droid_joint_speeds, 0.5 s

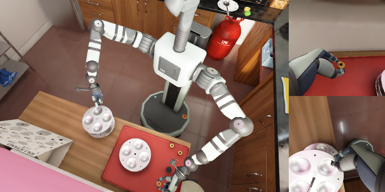R joints 131 48 38 106 41 -19 101, 529 -231 107, 57 63 -52, -38 -36 -85, 0, tips 12 34 104, 18 43 105, 4 43 104, -9 36 47. L joints 111 57 32 92 -6 13 -6, 630 319 62, 43 -63 -64, -82 -57 1, 9, tips 13 -23 104, 13 -53 105, 6 -37 55, -8 -34 50. Torso joints 674. Base. Camera 707 275 1049, -39 -30 -87, -62 78 0

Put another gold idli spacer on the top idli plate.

[-0.23, -0.04, -0.05, -0.04, -0.16, 0.16, -0.06, 1.00, -0.007, -0.039, 0.025, 0.003, 0.022, 0.010, 0.001, 0.020, 0.014, 0.000, 0.000, 0.000, 0.15, -0.29, 0.12, 0.35, 0.19, 0.24, 0.15, 1.00, 0.000, 0.000, 0.000, 0.000, 0.000, 0.000, 0.000, -0.002, -0.003, 0.000, -0.004, -0.005, 0.000, 0.000, 0.000, 0.000]
